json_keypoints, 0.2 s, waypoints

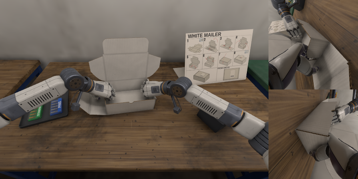R 634 -78 31, 74 8 -67, -14 99 -5, 3, tips 13 35 124, 19 53 124, 4 53 125, -12 52 121, -28 51 108. L 575 153 38, 41 11 -91, -5 99 10, 40, tips 14 -15 124, 21 -70 125, 4 -70 125, -12 -71 121, -27 -73 110. Base. Head 0 45. Camera 129 1 547, 71 0 -71, 0 -100 0
{"right": {"points": [545.3, -86.6, 111.3, 635.6, -89.0, 31.4, 632.2, -66.1, 30.3], "thumb": [12.7, 35.0, 123.8], "index": [18.6, 53.1, 123.7], "middle": [3.6, 53.0, 125.0], "ring": [-12.2, 52.4, 121.4], "little": [-27.6, 51.3, 108.3]}, "left": {"points": [525.7, 140.1, 146.5, 573.3, 183.1, 40.7, 576.5, 123.5, 34.9], "thumb": [14.1, -15.2, 123.7], "index": [21.2, -70.4, 125.2], "middle": [4.5, -70.1, 125.2], "ring": [-12.3, -70.9, 121.4], "little": [-27.2, -72.9, 109.6]}, "base": [0.0, 0.0, 0.000], "head": [0.000, 0.785]}

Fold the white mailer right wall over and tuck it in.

{"right": {"points": [543.5, -89.9, 99.5, 636.3, -88.7, 22.8, 633.3, -68.9, 22.0], "thumb": [18.7, 75.9, 101.8], "index": [19.6, 35.1, 114.7], "middle": [5.3, 41.3, 118.9], "ring": [-11.5, 47.0, 118.9], "little": [-27.4, 50.8, 108.1]}, "left": {"points": [518.0, 139.1, 134.1, 582.4, 182.3, 38.2, 585.9, 125.7, 32.0], "thumb": [14.2, -18.8, 124.7], "index": [21.2, -70.4, 125.0], "middle": [4.2, -70.1, 125.3], "ring": [-12.2, -71.0, 121.3], "little": [-27.2, -73.1, 109.6]}}
